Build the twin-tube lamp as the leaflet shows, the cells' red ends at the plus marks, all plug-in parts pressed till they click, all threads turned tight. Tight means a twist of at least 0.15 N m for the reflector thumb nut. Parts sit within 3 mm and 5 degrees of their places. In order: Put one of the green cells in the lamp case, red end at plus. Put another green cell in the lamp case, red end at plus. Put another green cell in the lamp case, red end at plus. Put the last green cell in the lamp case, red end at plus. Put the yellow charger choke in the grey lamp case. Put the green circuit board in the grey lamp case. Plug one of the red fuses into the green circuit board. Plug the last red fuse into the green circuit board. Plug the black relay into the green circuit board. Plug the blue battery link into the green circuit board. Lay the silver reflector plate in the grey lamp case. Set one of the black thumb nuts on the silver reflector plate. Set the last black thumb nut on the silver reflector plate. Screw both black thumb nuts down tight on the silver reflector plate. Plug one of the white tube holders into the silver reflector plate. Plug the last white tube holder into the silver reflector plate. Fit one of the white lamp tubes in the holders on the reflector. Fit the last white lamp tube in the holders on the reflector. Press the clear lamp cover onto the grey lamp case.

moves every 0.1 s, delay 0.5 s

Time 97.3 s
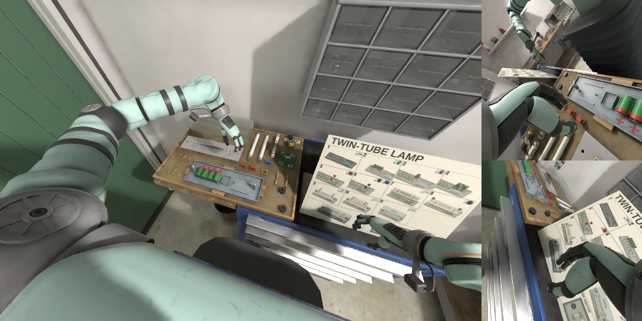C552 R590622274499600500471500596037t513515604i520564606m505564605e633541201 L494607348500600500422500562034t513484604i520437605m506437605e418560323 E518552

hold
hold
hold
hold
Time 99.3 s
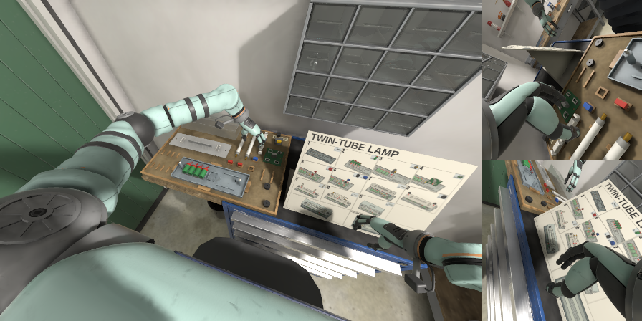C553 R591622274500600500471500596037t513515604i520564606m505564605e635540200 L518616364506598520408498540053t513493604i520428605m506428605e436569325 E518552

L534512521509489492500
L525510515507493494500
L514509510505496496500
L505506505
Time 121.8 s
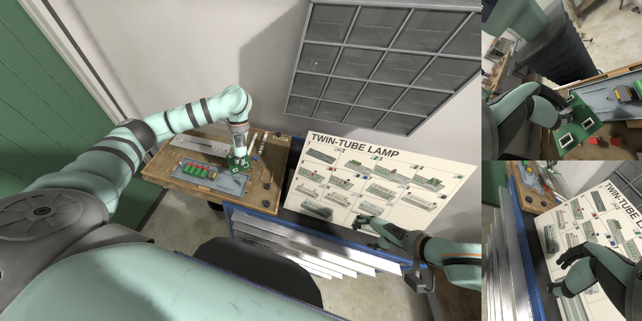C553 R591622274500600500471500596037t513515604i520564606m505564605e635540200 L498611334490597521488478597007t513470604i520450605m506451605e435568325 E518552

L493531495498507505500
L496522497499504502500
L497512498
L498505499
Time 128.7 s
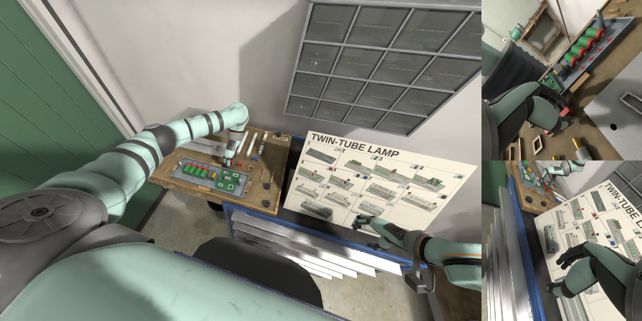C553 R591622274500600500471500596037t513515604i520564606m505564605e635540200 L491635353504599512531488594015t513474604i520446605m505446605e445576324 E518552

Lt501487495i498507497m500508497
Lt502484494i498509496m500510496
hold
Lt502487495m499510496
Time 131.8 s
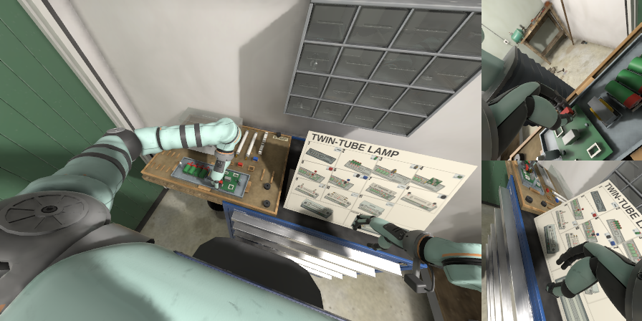C552 R591622274500600500471500596037t513515604i520564606m505564605e635541200 L482630324503599511531488594006t513469604i520451605m506450605e423575319 E518552

L499503499500500500500
hold
hold
hold
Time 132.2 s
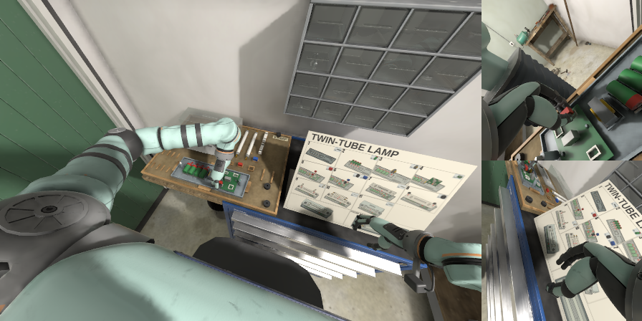C552 R591622274500600500471500596037t513515604i520564606m505564605e635541200 L482631324503600506529494595006t513469604i520451605m506450605e424576319 E518552

hold
L499504499t502483493i499509496m499508496
L499506499t502482492i499510496
L499506500
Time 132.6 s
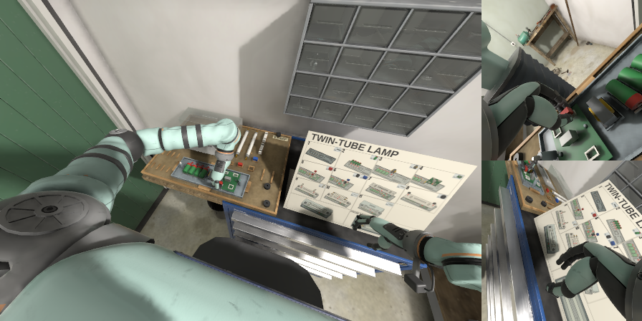C552 R591622274500600500471500596037t513515604i520564606m505564605e635541201 L482632324503600506529494596006t513469604i520451605m506450605e424576319 E518552

L499506500t502482493i498509497
L499505500
hold
L499504499
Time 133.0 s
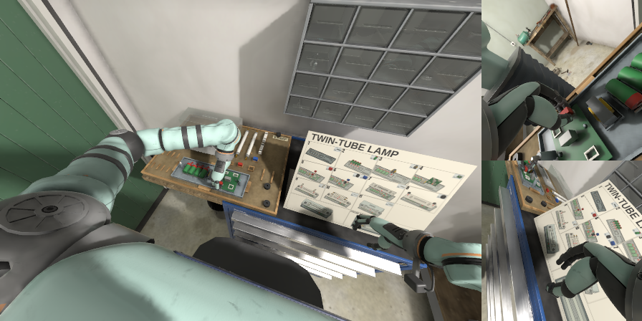C552 R591622274500600500471500596037t513515604i520564606m505564605e635541201 L482633324503600506529494596006t513469604i520452605m506451605e424577319 E518552

hold
L499502500
L499499500
L499497499
L499496499
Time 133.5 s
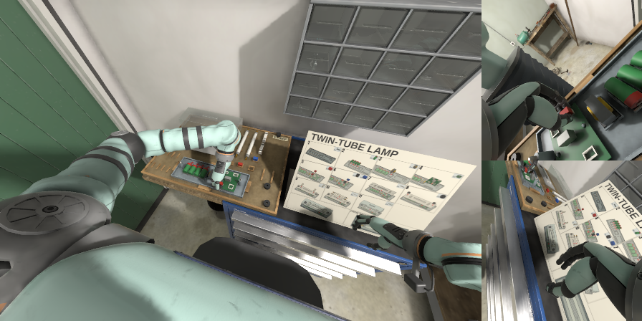C552 R591622274500600500471500596037t513515604i520564606m505564605e635541201 L483633324503600506529493595006t513470604i520452605m506451604e424577319 E518552

L499496500500500500500
L499496499
hold
hold
hold
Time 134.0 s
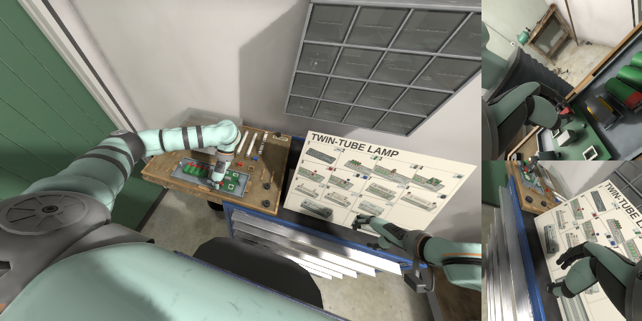C552 R591622274500600500471500596037t513515604i520564606m505564605e635541201 L482633324503600506529494595006t513469604i520451605m506451605e424577319 E518552

L499500500t501486495i499507498m499506498
L499501500t500495498i500502499m500502499
L499501499t500501500i500499500m500499500
L499499499t500501500
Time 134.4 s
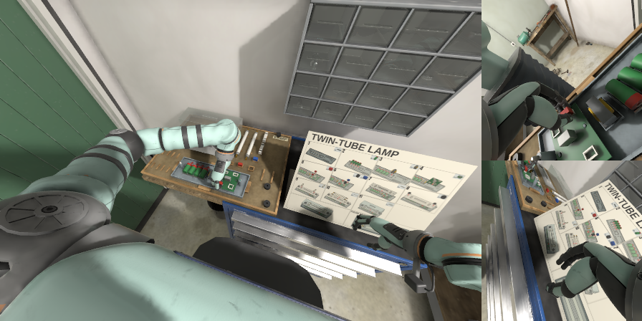C552 R591622274500600500471500596037t513515604i520564606m505564605e635540200 L482632324502600506529494595006t513469604i520451605m506451605e424576319 E518552

L499496499t500502500i500498500m500498500
L499494499t500502500i500498500m500498500
L499490499t500506500i500494500m500494500
L500486500500498500500t500508500i500492500m500493500
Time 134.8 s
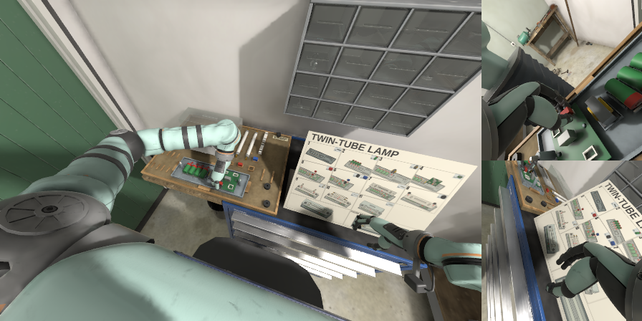C552 R591622274500600500471500596037t513515604i520564606m505564605e635540200 L482633324502600506529494595008t513471604i521450605m506450605e424577319 E518552

L504482505499488500500
L508481511499476499500
L508488512499470498500t500502500e492501497
L506495510499468498500e489507493
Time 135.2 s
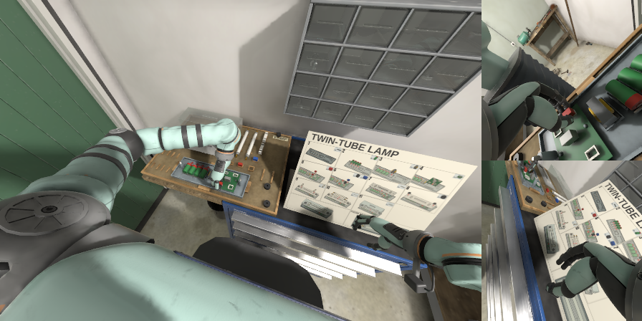C552 R591622274500600500471500596037t513515604i520564606m505564605e635540200 L482630324502600506529494595014t513474604i521447605m506447605e424575320 E518552

L505498508499467498500
L504499507499467498500
L504499507499467499500
L505499508499467499500
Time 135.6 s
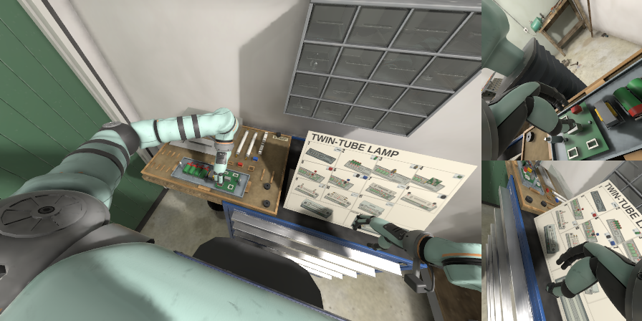C552 R591622274500600500471500596037t513515604i520564606m505564605e635540200 L485624328502600505498495600026t513480604i521441605m506441605e422572320 E518552

L506499508500467498500
L506499507500467498500
L505499507499467498500
L505499507499467499500
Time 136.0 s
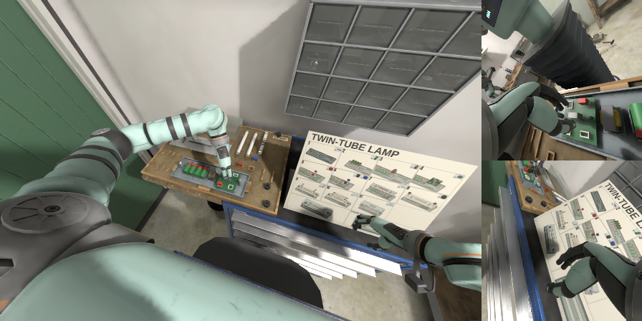C553 R591622274500600500471500596037t513515604i520564606m505564605e635540200 L488623331501600504450497586027t513480604i521441605m506441605e416574316 E518552

L505499507500467499500
L505499507500466499500
L506499507500467499500e492504492
L506499507500467499500e495506493
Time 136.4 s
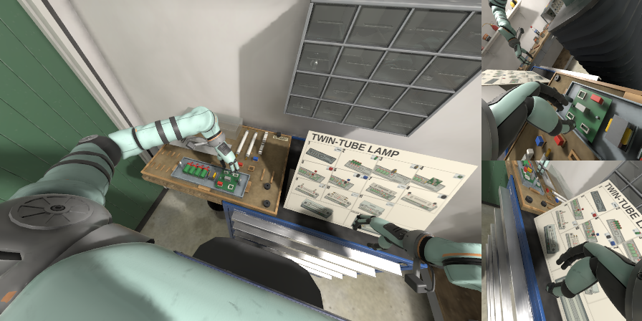C553 R591622274500600500471500596037t513515604i520564606m505564605e635540200 L491623335501600503414499550027t513481604i521441605m506441605e410576312 E518552

L506499507500467499500e499507495
L505499507500467500500e502509497
L505499507500466500500
L506499506500466500500
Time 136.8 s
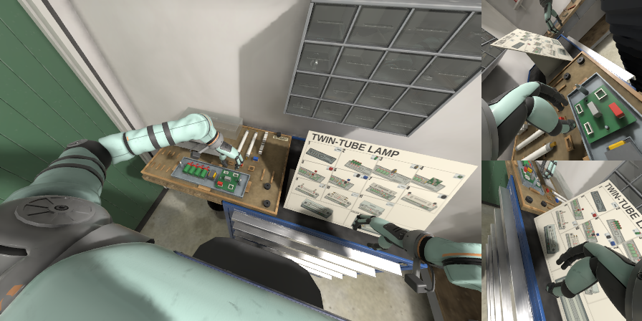C552 R591622274500600500471500596037t513515604i520564606m505564605e635540200 L494623339500600502400500502027t513481604i521441605m506441605e406577309 E518552

L506498507500467500500
L506499508501467500500
L507503508501466500500
L508507509500468501500
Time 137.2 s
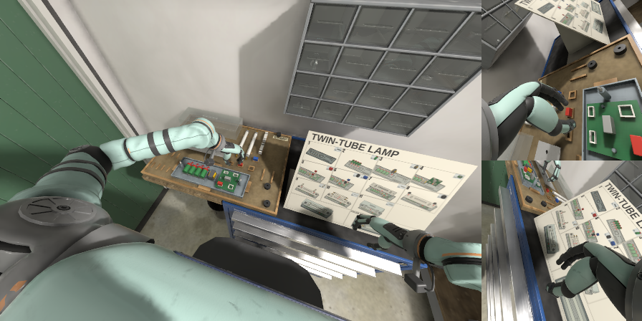C552 R591622274500600500471500596037t513515604i520564606m505564605e635540201 L496623343500600501412500452027t513481604i521441605m506441605e407580307 E518552

L507511508500478501500
L505514505501488501500
L502511502501494500500
L499505500
